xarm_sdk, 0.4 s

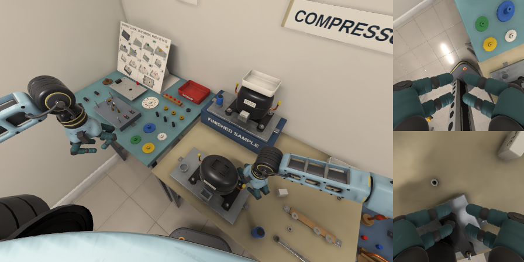R 378 -143 841, 1 0 -100, -76 -65 0, 20, tips 19 -18 109, 19 18 109, -19 18 109, -19 -18 109. L 317 389 1036, 0 0 -100, 63 -77 0, 14, tips 19 15 109, 19 -15 109, -19 -15 109, -19 15 109. Base. Camera 125 19 1492, 58 13 -81, 22 -97 0
right.set_servo_cartesian([378.2, -143.4, 840.6, -179.7, -0.4, -49.8])
right.set_gripper_position(153)
right.move_thumb(18.5, -18.0, 108.9)
right.move_index(18.6, 18.3, 109.2)
right.move_middle(-18.6, 18.0, 108.9)
right.move_ring(-18.6, -17.7, 109.1)
left.set_servo_cartesian([317.3, 388.7, 1036.4, -179.9, 0.2, 39.4])
left.set_gripper_position(106)
left.move_thumb(18.6, 15.0, 109.2)
left.move_index(18.6, -15.1, 109.0)
left.move_middle(-18.6, -15.0, 108.9)
left.move_ring(-18.6, 14.6, 109.1)
base.move(0.0, 0.0, 0.0)

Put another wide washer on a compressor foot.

right.set_servo_cartesian([342.0, -253.3, 843.2, -180.1, 0.1, -39.4])
right.set_gripper_position(155)
right.move_thumb(18.5, -18.4, 109.1)
right.move_index(18.6, 18.4, 109.1)
right.move_middle(-18.6, 17.5, 109.2)
right.move_ring(-18.6, -17.2, 109.1)
left.set_servo_cartesian([316.9, 387.6, 1037.0, -179.8, 0.1, 39.4])
left.move_thumb(18.6, 15.4, 109.1)
left.move_index(18.6, -15.5, 109.0)
left.move_middle(-18.6, -14.9, 109.0)
left.move_ring(-18.6, 15.0, 109.6)
